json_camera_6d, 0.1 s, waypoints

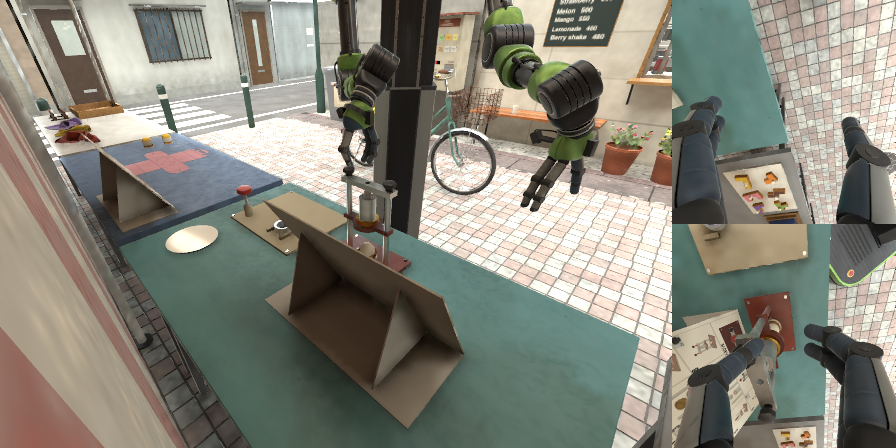R 61 -170 841, 3 86 52, 75 -36 55, 43, tips 0 -31 146, 12 30 146, -12 30 146. L 483 -64 697, 4 85 52, 90 -25 35, 126, tips 0 75 145, 12 -74 147, -12 -74 147. Base. Camera 1358, -4 -85 -52
{"right": {"position": [0.061, -0.170, 0.841], "rotation": [-0.657, -0.369, 0.657, 0.753, -0.362, 0.550], "gripper": 0.043, "thumb": [0.000, -0.031, 0.146], "index": [0.012, 0.030, 0.146], "middle": [-0.012, 0.030, 0.146]}, "left": {"position": [0.483, -0.064, 0.697], "rotation": [-0.426, -0.458, 0.780, 0.904, -0.249, 0.348], "gripper": 0.126, "thumb": [0.000, 0.075, 0.145], "index": [0.012, -0.074, 0.147], "middle": [-0.012, -0.074, 0.147]}, "base": [0.000, 0.000, 0.000]}

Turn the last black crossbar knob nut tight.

{"right": {"position": [0.072, -0.155, 0.816], "rotation": [-0.649, -0.371, 0.664, 0.760, -0.361, 0.541], "gripper": 0.042, "thumb": [0.000, -0.029, 0.145], "index": [0.012, 0.030, 0.146], "middle": [-0.012, 0.030, 0.146]}, "left": {"position": [0.484, -0.062, 0.696], "rotation": [-0.426, -0.459, 0.779, 0.904, -0.249, 0.348], "gripper": 0.126, "thumb": [0.000, 0.075, 0.145], "index": [0.012, -0.074, 0.147], "middle": [-0.012, -0.074, 0.147]}, "base": [0.000, 0.000, 0.002]}
